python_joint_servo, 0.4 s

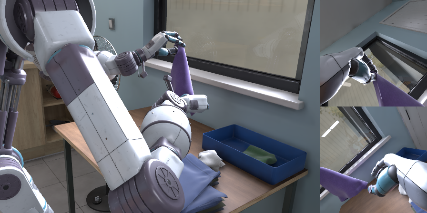R joints 18 49 -33 131 -9 -39 133, 591 -111 254, 49 81 -32, 85 -52 -2, 35, tips 21 30 154, 30 86 154, 6 86 155. L joints 50 46 -58 129 121 51 -102, 671 65 454, 98 -9 -15, -12 30 -95, 0, tips 21 -48 154, 30 -68 156, 6 -65 155. Torso joints 537. Base. Camera -205 -988 619, 56 77 -31, 81 -59 2
right.servo_j([0.311, 0.860, -0.581, 2.279, -0.153, -0.673, 2.319])
right.gripper.move(0.035)
right.move_thumb(0.021, 0.030, 0.154)
right.move_index(0.030, 0.086, 0.154)
right.move_middle(0.006, 0.086, 0.155)
left.servo_j([0.872, 0.802, -1.018, 2.243, 2.106, 0.894, -1.784])
left.gripper.move(0.000)
left.move_thumb(0.021, -0.048, 0.154)
left.move_index(0.030, -0.068, 0.156)
left.move_middle(0.006, -0.065, 0.155)
torso.move(0.537)
base.move(0.000, 0.000, 0.000)

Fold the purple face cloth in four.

right.servo_j([0.436, 0.948, -0.667, 2.180, 0.014, -0.463, 2.264])
left.servo_j([0.869, 0.914, -0.988, 2.236, 2.040, 0.670, -1.535])
left.move_thumb(0.022, -0.064, 0.149)
left.move_index(0.029, -0.055, 0.152)
left.move_middle(0.006, -0.060, 0.153)
